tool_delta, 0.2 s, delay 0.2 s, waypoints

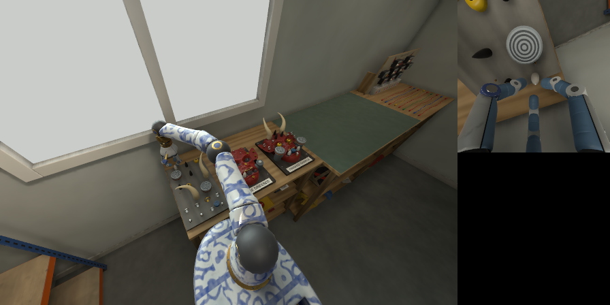R -321 689 578, 0 100 0, -90 0 43, 28, tips 0 -22 147, 19 11 146, -19 11 147. Base. Camera 1612, 0 72 69, 100 0 0

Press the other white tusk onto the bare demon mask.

R499500504499500500499i500500500m500500500 B500500500
